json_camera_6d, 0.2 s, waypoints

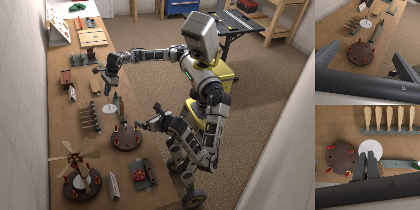R -282 -65 1322, -29 81 51, -54 -58 61, 4. L -44 56 1078, -59 -12 80, 77 -40 50, 110. Base. Camera 1101, 5 -74 -67
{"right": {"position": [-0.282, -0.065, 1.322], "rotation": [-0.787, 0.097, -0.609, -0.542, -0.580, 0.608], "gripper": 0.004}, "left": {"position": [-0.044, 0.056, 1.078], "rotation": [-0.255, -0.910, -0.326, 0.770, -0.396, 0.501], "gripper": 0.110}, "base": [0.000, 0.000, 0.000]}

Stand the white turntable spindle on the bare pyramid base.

{"right": {"position": [-0.187, 0.015, 1.249], "rotation": [-0.700, 0.165, -0.695, -0.659, -0.524, 0.539], "gripper": 0.000}, "left": {"position": [-0.044, 0.056, 1.078], "rotation": [-0.256, -0.911, -0.323, 0.768, -0.395, 0.505], "gripper": 0.110}, "base": [0.000, 0.000, 0.000]}
